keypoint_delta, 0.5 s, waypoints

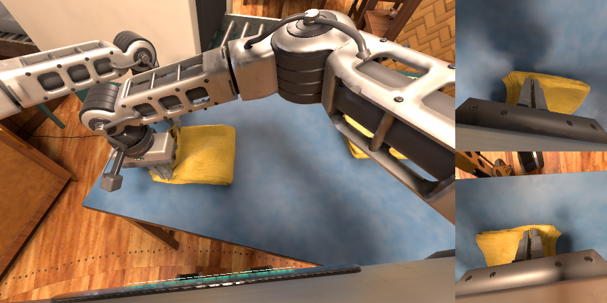R -145 432 219, 17 99 -1, -99 17 2, 4. L -141 431 369, 16 99 -1, 99 -16 -1, 4. Base. Head -5 57. Camera 478, 0 84 54, 100 0 0

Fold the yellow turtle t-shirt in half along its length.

R500513500495500499504499499 L499513500497501500505499500 B500500500 E500500
